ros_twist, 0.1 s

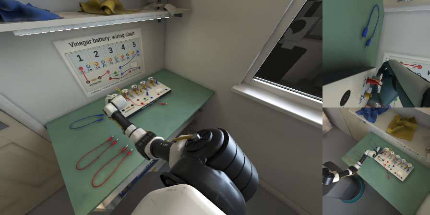R 703 -316 914, 50 -61 -62, 77 63 0, 12, tips 17 28 106, 17 66 108, 7 44 70, -10 41 62, -21 39 56. Base. Head -50 45. Camera 54 -66 1483, 44 -54 -72, -77 -64 1

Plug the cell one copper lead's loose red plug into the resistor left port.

twist: {linear: {x: -0.014, y: 0.019, z: 0.032}, angular: {x: 0.00, y: 0.00, z: 0.00}}
gripper: {position: 0.012}
thumb: {thumb_x: 0.000, thumb_y: 0.000, thumb_z: 0.000}
index: {index_x: 0.001, index_y: -0.014, index_z: 0.000}
middle: {middle_x: 0.000, middle_y: 0.000, middle_z: 0.000}
ring: {ring_x: 0.001, ring_y: 0.005, ring_z: 0.010}
little: {little_x: 0.000, little_y: 0.000, little_z: 0.000}
cmd_vel: {linear: {x: 0.000, y: 0.000}, angular: {z: 0.00}}
head: {pan: 0.00, tilt: 0.00}
